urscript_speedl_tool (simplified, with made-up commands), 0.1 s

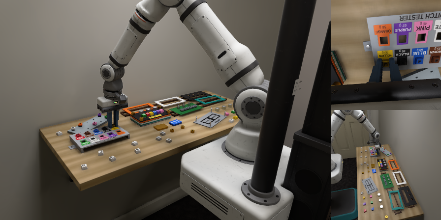R -198 463 978, -4 100 5, -78 0 -62, 14. Camera 498, 1 37 93, 100 -3 0

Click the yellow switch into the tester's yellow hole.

speedl(in_tool([-0.004, 0.000, -0.044, 0.00, 0.00, 0.00]), a=5)
rq_move(255)
